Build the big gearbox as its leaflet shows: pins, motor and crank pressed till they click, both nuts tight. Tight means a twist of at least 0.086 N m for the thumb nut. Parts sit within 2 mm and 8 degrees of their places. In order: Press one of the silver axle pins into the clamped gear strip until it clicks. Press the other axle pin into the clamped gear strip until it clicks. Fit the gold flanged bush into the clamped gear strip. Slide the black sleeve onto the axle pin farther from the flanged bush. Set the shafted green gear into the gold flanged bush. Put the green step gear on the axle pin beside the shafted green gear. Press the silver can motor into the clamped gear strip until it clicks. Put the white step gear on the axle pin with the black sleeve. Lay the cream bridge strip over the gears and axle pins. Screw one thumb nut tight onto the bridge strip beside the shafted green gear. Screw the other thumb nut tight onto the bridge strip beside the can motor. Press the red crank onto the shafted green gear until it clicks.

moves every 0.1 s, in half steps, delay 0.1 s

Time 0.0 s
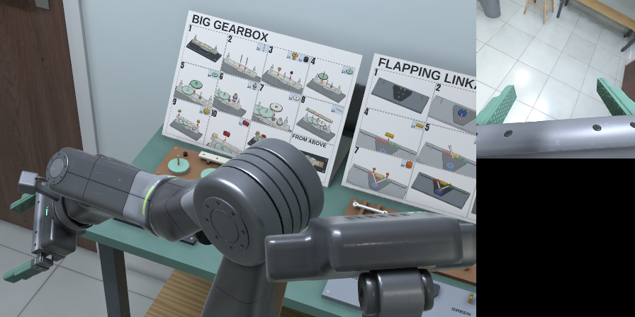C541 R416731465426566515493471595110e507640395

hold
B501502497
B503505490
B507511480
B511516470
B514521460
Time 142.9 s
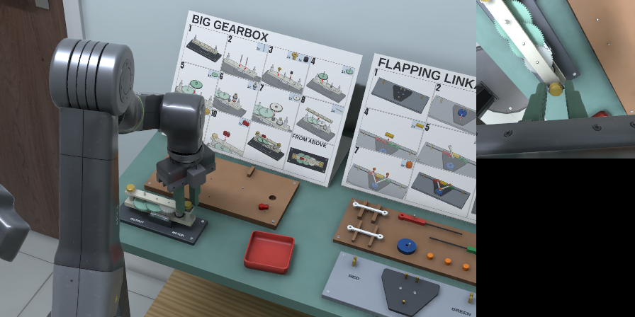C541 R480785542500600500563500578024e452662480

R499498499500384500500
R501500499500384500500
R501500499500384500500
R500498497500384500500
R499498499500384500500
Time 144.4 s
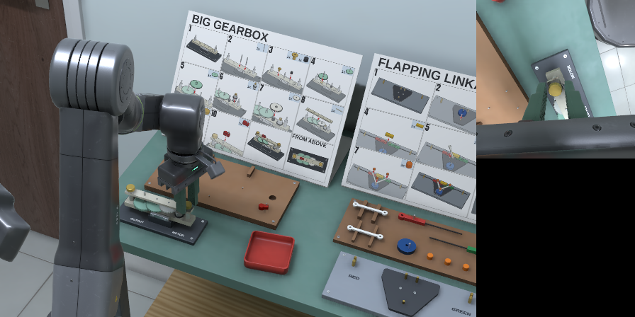C541 R480785542500600500453500412024e452662480

R500498500500384500500
R499500499500384500500
R499500499500384500500
R500498497500384500500
R500498497500384500500
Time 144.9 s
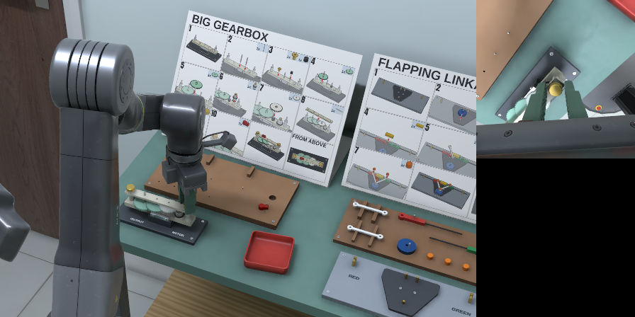C541 R480785542500600500548500413024e452662480

R500498497500410500476
R500500500500458500500
hold
hold
R500498497
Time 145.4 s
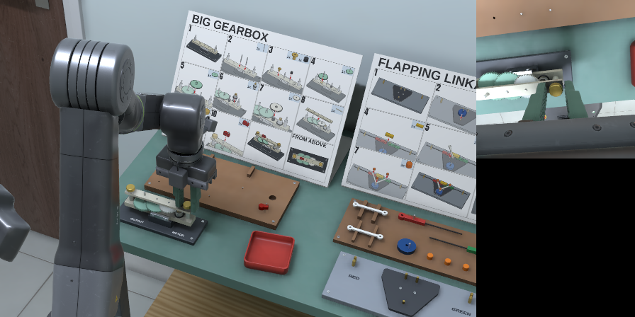C541 R480785542500600500591500458018e452662481

hold
R499498499500526500500
R499498499501572499500
R499498499501604499500
R499498499500614500500
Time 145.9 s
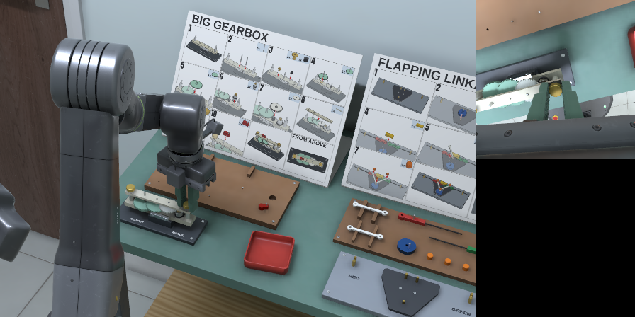C541 R480785542500600500577500436017e452662480

R499498499501616501500
R499498499500616500500
R499498499500616500500
R499498499500616500500
R499498499500616500500
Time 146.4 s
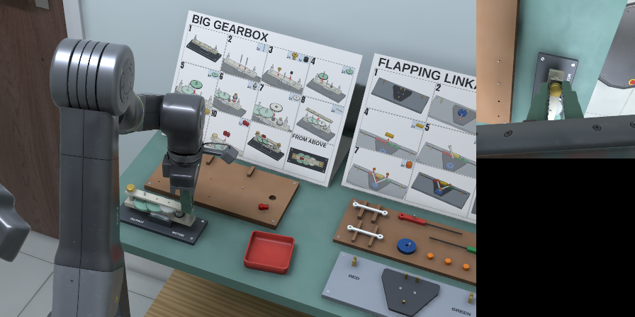C541 R480785542500600500467500406017e452662480

R499498499501616499500
R499498499501616499500
R499498499501616501500
R499498499501616501500
R499498499500616500500
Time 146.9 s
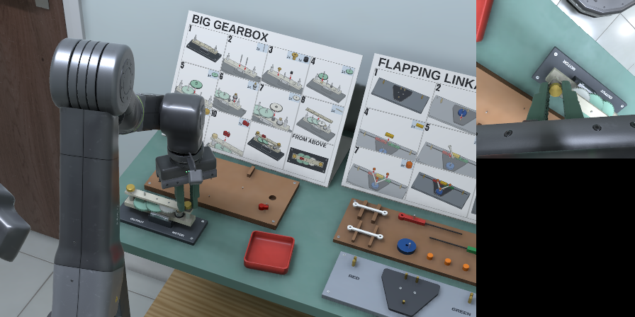C541 R480785542500600500403500476017e452662480

R499498499500616500500
R499498499500616500500
R499498499501616499500
R499498499501616499500
R499498499500616500500
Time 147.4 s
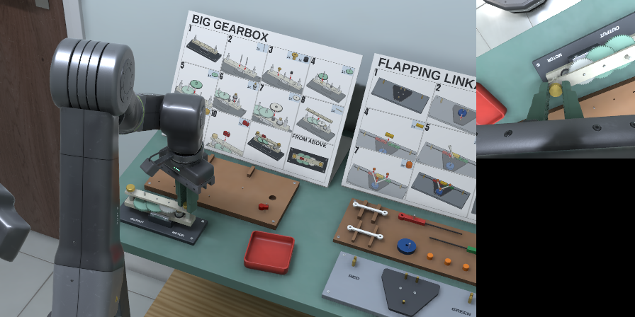C541 R480785542500600500445500583017e452662480

R499498499501616501500
R499498499500616500500
R500498497500616500500
R500498497500616500500
R500496497501616499500
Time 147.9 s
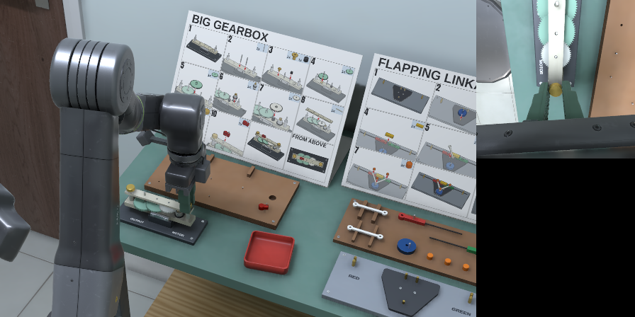C541 R480785542500600500550500587017e452662481

R499496499501616499500
R499496499500616500500
R499496499500590500500
R500496497501542499500
hold
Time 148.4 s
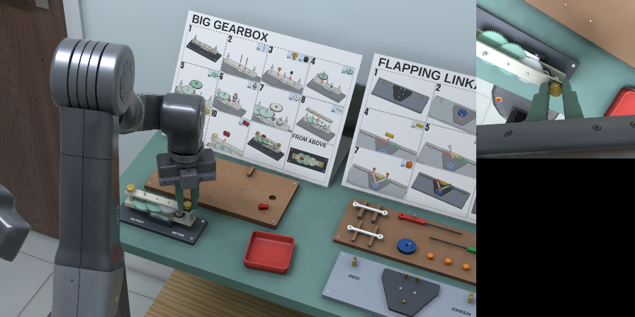C541 R480785542500600499600500510017e452662480

R500496497500502500500
hold
hold
hold
R499496499500498500510
R499496499500498500507
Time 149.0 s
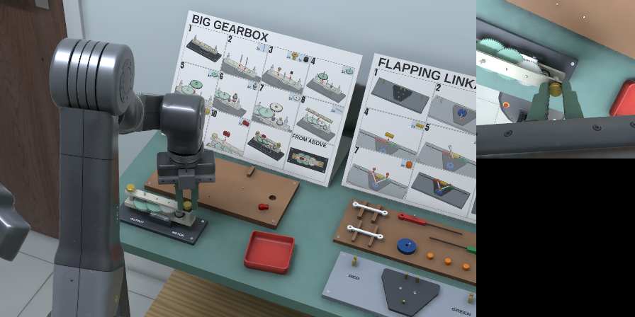C541 R480785542500600500600500508017e452662480

hold
hold
R500498497500492500500
R500500497500452500500
R500500497500408500500
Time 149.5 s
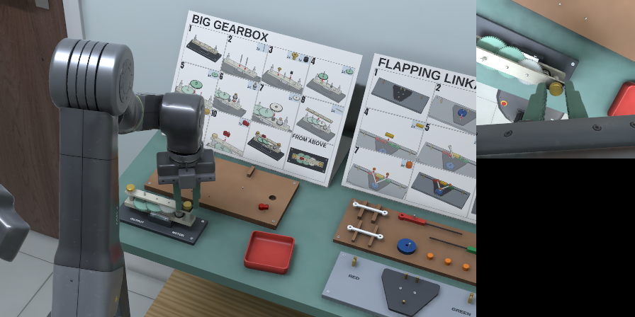C541 R480784542500600500597500524024e452662480

R499498499500388500500
R500498500500384500500
R501498499500384500500
R500500497500384500500
R500500497499384501500
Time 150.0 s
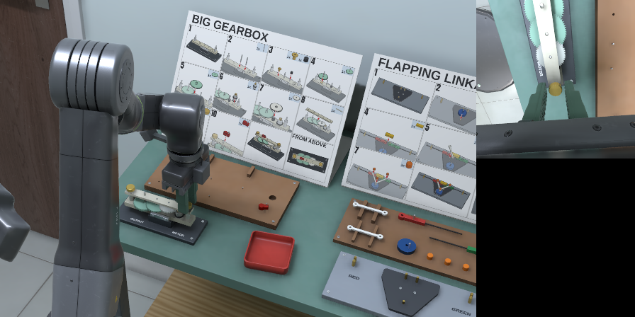C541 R480784542500600500523500597024e452662480

R499498499499384501500
R499498499500384500500
R499498499500384500500
R501500499500384500500
R501500499500384500500
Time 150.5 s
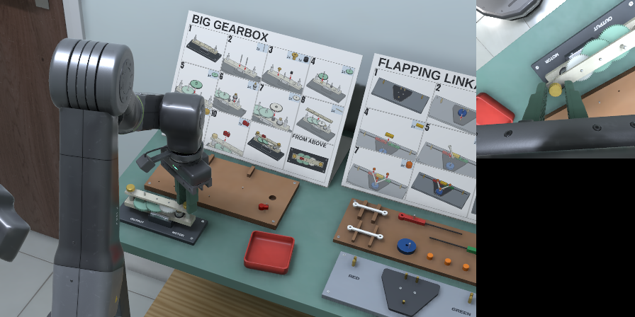C541 R480784542500600500423500564024e452662480

R500498497500384500500
R499498499500384500500
R499498499500384500500
R499500499500384500500
R500500497500386500500
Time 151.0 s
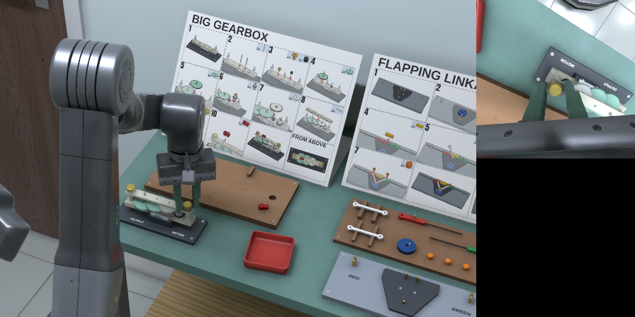C541 R480784542500600500405500470024e452662480

R501498499500386500500
R501498499500384500500
R499498499500384500500
R499500499500384500500
R500498497500384500500
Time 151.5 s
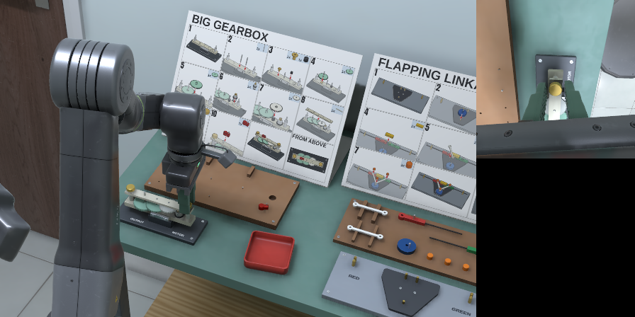C541 R480784542500600500495500400024e452662480

R501498499500384500500
R500498500500384500500
R499500499500384500500
R500500497501392501476
R500498497501434501500
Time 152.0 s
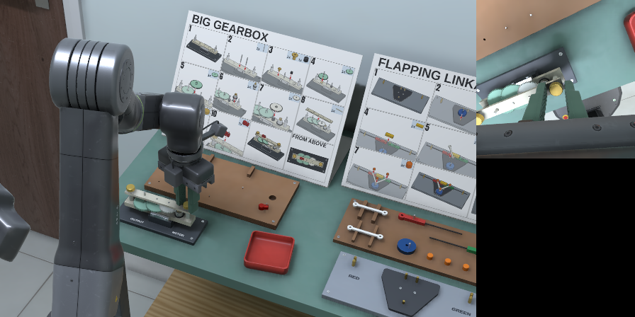C541 R480785542500600500586500449024e452662480

R500498497500478500500
hold
hold
hold
R500500500500508500500
R500500500500548500500
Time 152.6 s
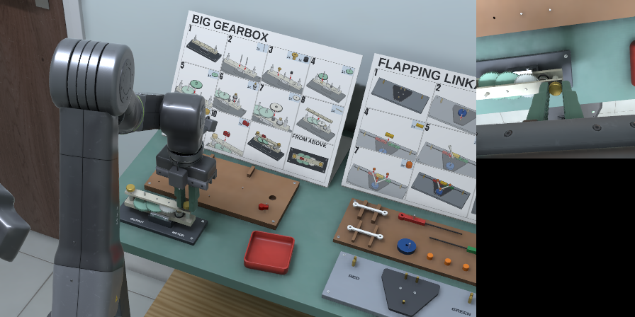C541 R480784542500600500590500457017e452662480

R500500500500592500500
R500500500501612499500
R500500500501616499500
R499500499500616500500
R500500497500616500500
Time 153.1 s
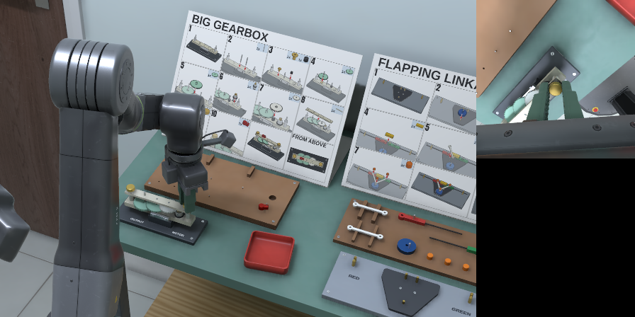C541 R480784542500600500522500402017e452662480

R500500497500616500500
R500500497500616500500
R500500497500616500500
R500500497500616500500
R500498497500616500500
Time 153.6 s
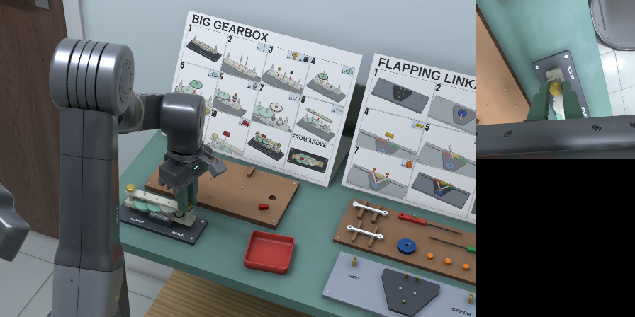C541 R480784542500600500422500437017e452662480

R500498497501616499500
R500498497501616499500
R500498497500616500500
R500498497500616500500
R500498497500616500500
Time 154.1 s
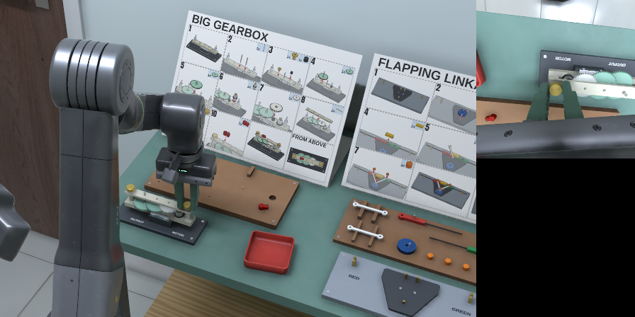C541 R480784542500600500409500542017e452662480

R500498497500616500500
R499498499500616500500
R499498499500616500500
R499498499500616500500
R499498499500616500500
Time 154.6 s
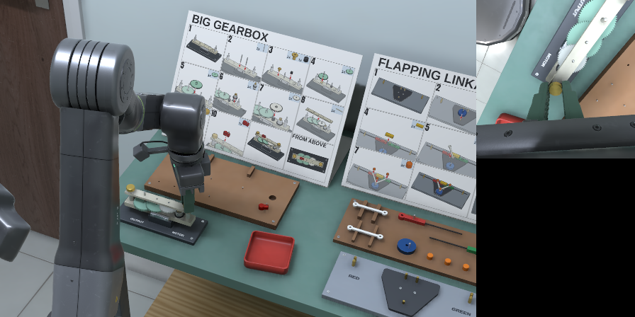C541 R480785542500600500486500599017e452662480

R499498499501616499500
R499498499501616499500
R499498499500616500500
R499498499501616501500
R499498499501608499500
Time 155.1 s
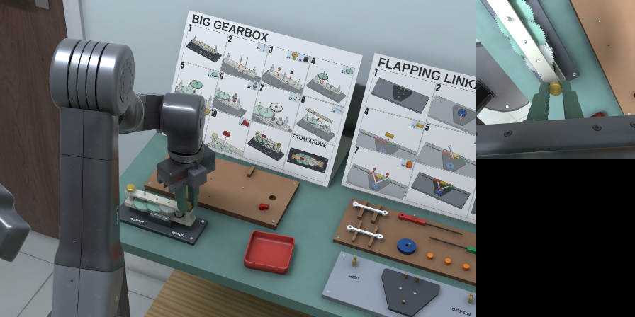C541 R480785542500600500588500547017e452662480

R499498499501566499500
R499498499500522500500
hold
hold
R499498499500500500510
R499498499500500500507
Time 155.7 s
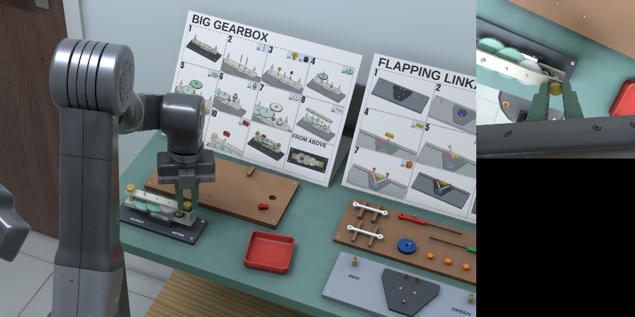C541 R480785542500600500600500508017e452662480

hold
hold
R501500499500492500500
R501500499500450500500
R499500499500406500500
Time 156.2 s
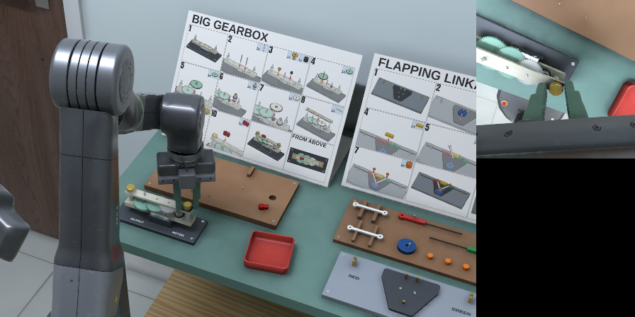C541 R480785542500600500597500524024e452662480

R499498499500388500500
R500498497500386500500
R500498497500384500500
R500500497500384500500
R501500499500384500500
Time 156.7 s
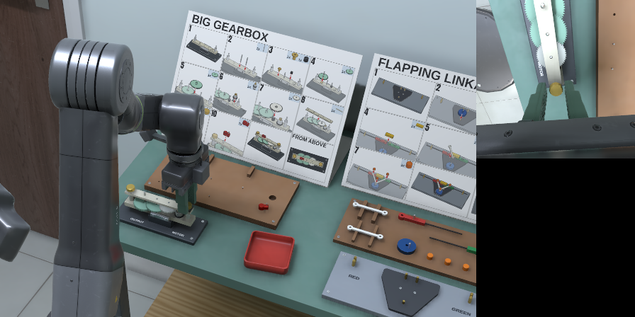C541 R480785542501600500523500597024e452662480

R501498499499384501500
R499498499499384501500
R499500499500384500500
R499500499500384500500
R500498497500384500500
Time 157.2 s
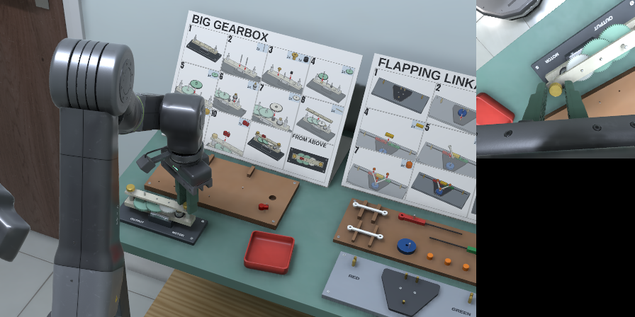C541 R480785542500600500423500564024e452662480

R501498499500384500500
R500498500500384500500
R499500499500384500500
R500500497500384500500
R500498497500384500500
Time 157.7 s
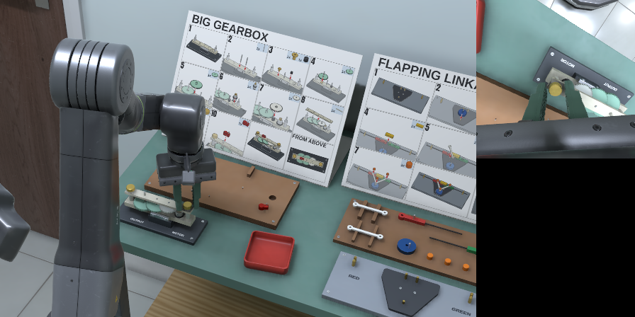C541 R480785542500600500409500459024e452662480

R499498499500386500500
R499498499500386500500
R501498499500384500500
R501500499500384500500
R499500499500384500500
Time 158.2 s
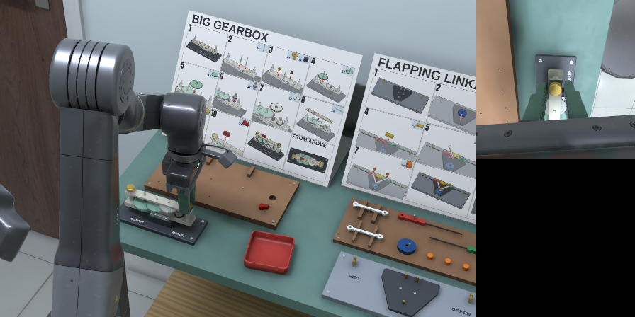C541 R480785542500600500495500400024e452662480

R499498499501384499500
R500498497501384499500
R500498497500384500500
R500500500499392501476
R500500500500434500500
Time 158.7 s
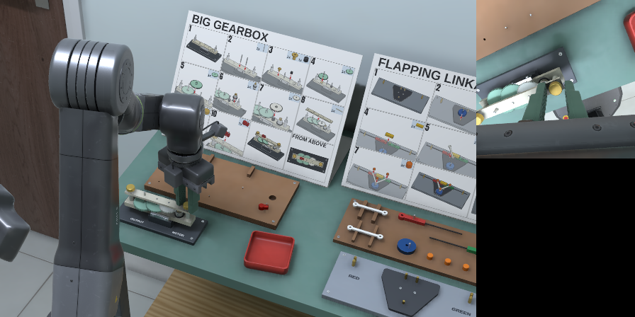C541 R480785542500600500586500449024e452662480

R500498497500478500500
R500498497500496500500
hold
hold
R499498499500508500500
R499498499500550500500
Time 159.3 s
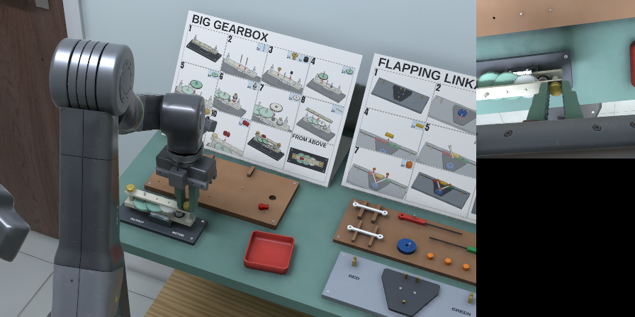C541 R480785542500600500591500458017e452662480

R499498499500594500500
R499498499500612500500
R499498499500614500500
R499498499501616499500
R499498499501616499500
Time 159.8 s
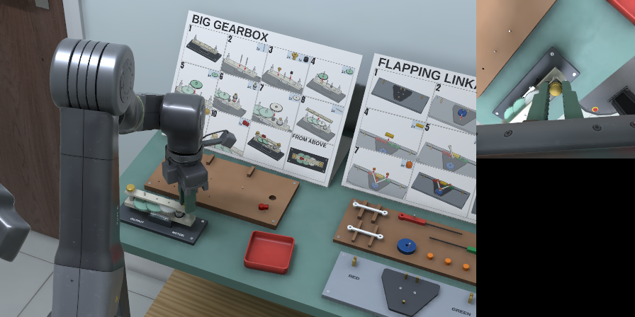C541 R480785542500600500522500402017e452662480

R499498499501616501500
R500498497501616501500
R500498497500616500500
R500498497500616500500
R499498499500616500500
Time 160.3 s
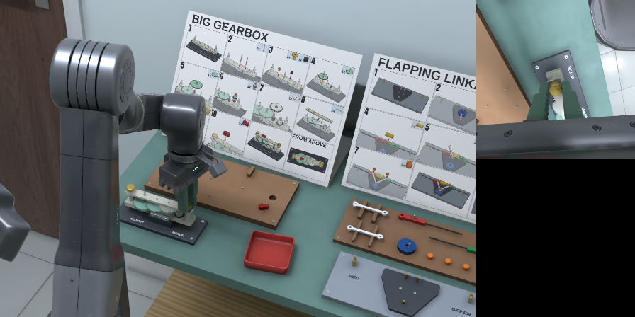C541 R480785542500600500422500437017e452662480

R499498499500616500500
R499498499500616500500
R500498497500616500500
R500498497500616500500
R500498497500616500500
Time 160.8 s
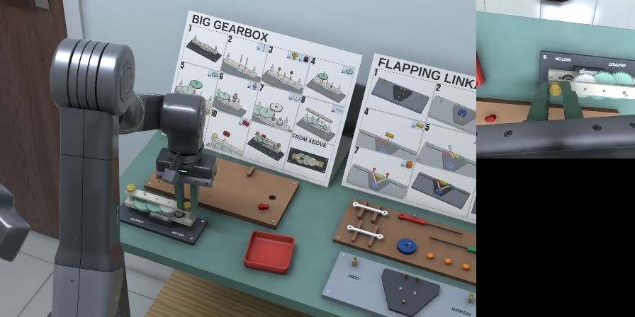C541 R480785542500600500409500542017e452662480

R499498499500616500500
R499498499500616500500
R499498499500616500500
R499498499500616500500
R499498499500616500500
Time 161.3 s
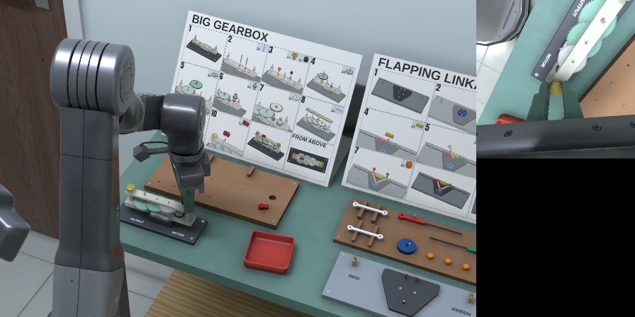C541 R480785542500600500497500600017e452662480

R499498499500616500500
R499498499500616500500
R499498499500616500500
R499498499500616500500
R499496499500608500500
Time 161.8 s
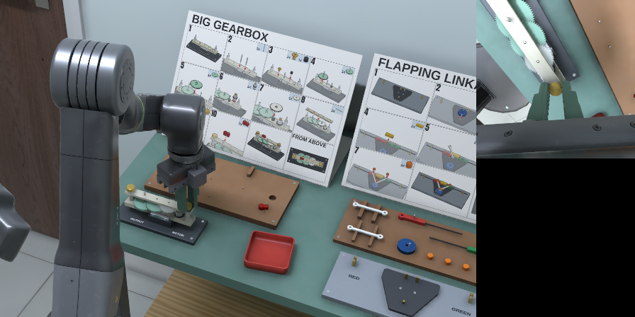C541 R480785542500600500588500547017e452662480

R499496499500566500500
R499496499500522500500
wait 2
R499496499500500500510
R499496499500500500507
hold
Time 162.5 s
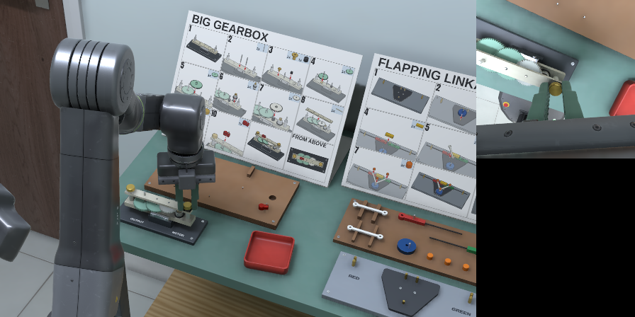C541 R480785542500600500600500508017e452662480

hold
R500498497500492500500
R500500497500452500500
R500500497500408500500
R501498499500388500500
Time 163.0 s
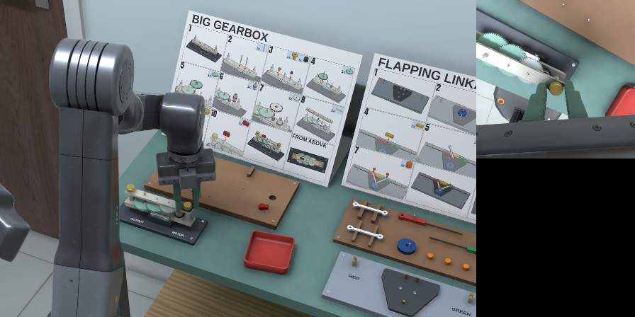C541 R480784542500600500594500533024e452662480

R501498499500386500500
R499498499500386500500
R499500499500384500500
R500500497500384500500
R500498497500386500500
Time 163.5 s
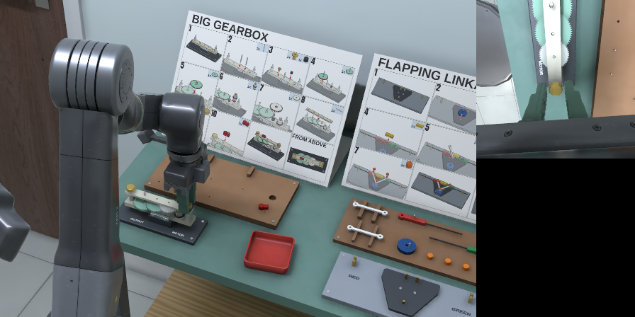C541 R480784542500600500513500599024e452662480

R499498499500386500500
R500498500500384500500
R501498499500384500500
R500498497500386500500
R499500499499386499500
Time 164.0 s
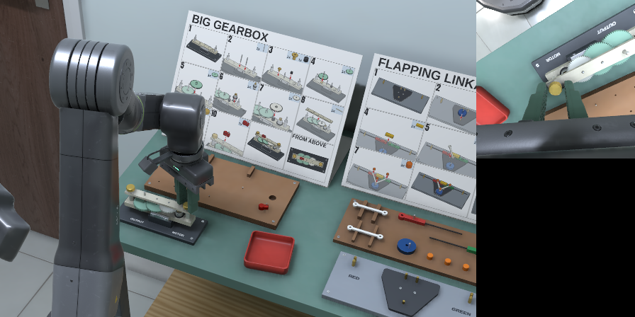C541 R480784542500600500418500557024e452662480

R499500499499386499500
R500498497500386500500
R500498497500392500494
R501498499500434500500
R500500500500478500500
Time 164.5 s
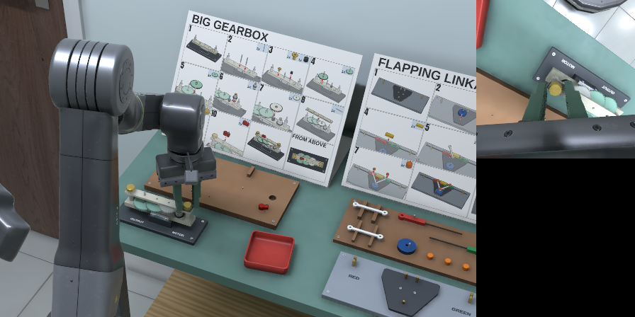C541 R480784542500600500409500459024e452662480

hold
R499498499500500500494
hold
R500498497500508500494
R500498497500546500494
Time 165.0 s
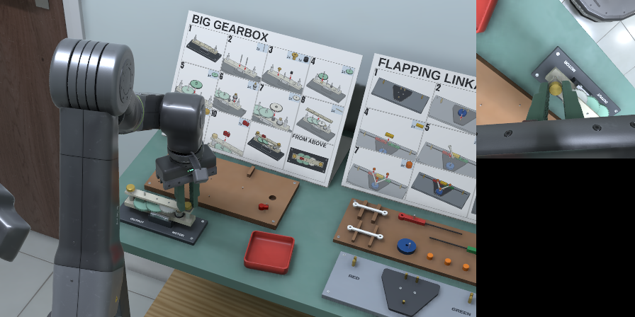C541 R480784542500600500410500456017e452662480

R500498497500588500500
R500498497500606500500
R499498499500610500500
R499498499500610500500
R499498499500610500500
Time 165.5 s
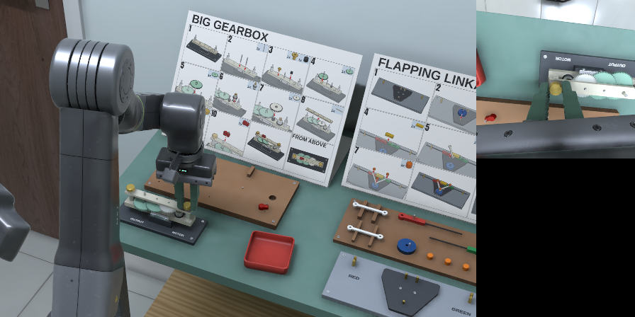C541 R480784542500600500409500540017e452662480

R499498499501610499500
R499498499501610499500
R499498499501608501500
R499498499501608501500
R499498499500610500500
